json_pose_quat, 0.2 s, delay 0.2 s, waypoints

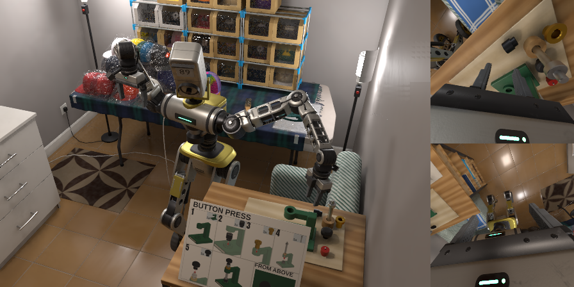R 328 -92 455, 0 0 -100, 0 -100 0, 110. L 121 635 107, 11 -8 -99, 60 80 0, 46. Base. Camera 1332 927 1221, -69 -43 -58, -53 85 0
{"right": {"position": [0.328, -0.092, 0.455], "rotation": [0.000, 1.000, 0.000, 0.000], "gripper": 0.110}, "left": {"position": [0.121, 0.635, 0.107], "rotation": [0.067, 0.316, 0.946, -0.020], "gripper": 0.046}, "base": [0.000, 0.000, 0.000]}

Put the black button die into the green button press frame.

{"right": {"position": [0.328, -0.093, 0.455]}, "left": {"position": [0.110, 0.646, 0.113], "rotation": [-0.093, 0.499, 0.860, 0.056]}}
